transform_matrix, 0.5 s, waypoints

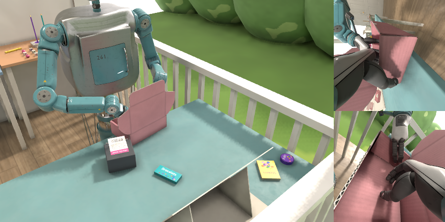R 396 -13 779, 1 4 -100, 17 98 5, 36, tips 15 21 124, 21 72 125, 4 72 125. L 398 123 799, 67 5 -74, -11 99 -3, 32, tips 16 -26 124, 21 -76 125, 4 -70 125. Base. Camera 1408 -536 1628, -69 48 -55, 58 81 -2
right matrix: -0.985 0.172 0.013 0.396 0.173 0.984 0.045 -0.013 -0.005 0.046 -0.999 0.779; gripper: 0.036; thumb: 0.015 0.021 0.124; index: 0.021 0.072 0.125; middle: 0.004 0.072 0.125
left matrix: -0.736 -0.105 0.668 0.398 -0.101 0.994 0.045 0.123 -0.669 -0.034 -0.742 0.799; gripper: 0.032; thumb: 0.016 -0.026 0.124; index: 0.021 -0.076 0.125; middle: 0.004 -0.070 0.125
base: 0.000 0.000 0.000

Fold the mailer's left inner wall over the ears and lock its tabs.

right matrix: -0.985 0.171 0.013 0.395 0.171 0.984 0.054 -0.014 -0.004 0.056 -0.998 0.771; gripper: 0.033; thumb: 0.014 0.024 0.124; middle: 0.005 0.072 0.125
left matrix: -0.742 -0.116 0.660 0.398 -0.097 0.993 0.066 0.133 -0.663 -0.015 -0.748 0.793; gripper: 0.025; thumb: 0.015 -0.035 0.124; index: 0.021 -0.076 0.126; middle: 0.004 -0.073 0.125
